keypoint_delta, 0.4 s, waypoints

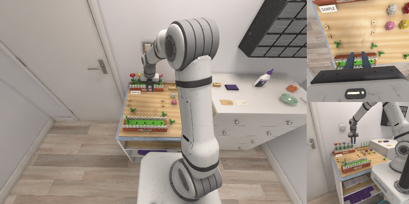R -23 548 552, 0 100 -1, 100 0 -2, 22. Base. Head 2 51. Camera 793, 0 78 63, 100 0 0

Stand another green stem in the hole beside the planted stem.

R605521601500500502500500502 B500500500 E499500
